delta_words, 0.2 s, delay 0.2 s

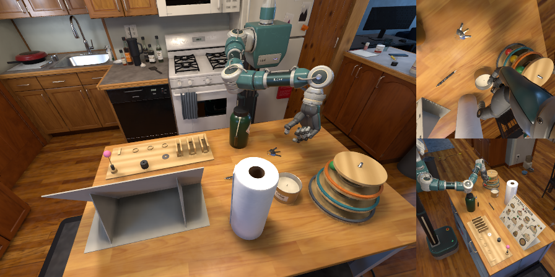R 279 449 529, -68 58 -45, 61 79 9, 29, tips 16 16 112, 16 75 107, 6 44 74, -10 40 66, -21 39 59. Base. Camera 667, -2 64 77, 100 4 0

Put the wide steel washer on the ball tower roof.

R left 99 up 3 tipnear 3 cw 26 tipright 11 close 2t500500495i500502501m501500501r500500500l501500500 B500500500
